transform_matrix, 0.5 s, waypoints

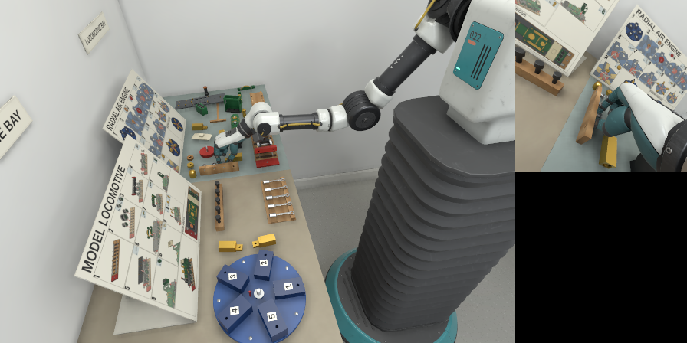R 633 -284 879, 26 5 -96, 96 -2 26, 1, tips 15 35 124, 16 57 126, 7 43 70, -10 40 62, -21 40 56. Base. Camera 558 527 1553, -4 -74 -67, -99 12 -8
matrix: 0.008 0.965 0.264 0.633 0.999 -0.021 0.046 -0.284 0.051 0.263 -0.964 0.879; gripper: 0.001; thumb: 0.015 0.035 0.124; index: 0.016 0.057 0.126; middle: 0.007 0.043 0.070; ring: -0.010 0.040 0.062; little: -0.021 0.040 0.056
base: 0.000 0.000 0.000

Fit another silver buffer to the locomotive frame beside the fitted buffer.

matrix: 0.008 0.965 0.263 0.634 0.999 -0.021 0.047 -0.296 0.050 0.262 -0.964 0.880; gripper: 0.000; thumb: 0.015 0.041 0.122; index: 0.017 0.050 0.124; middle: 0.007 0.043 0.066; ring: -0.010 0.041 0.058; little: -0.021 0.041 0.052
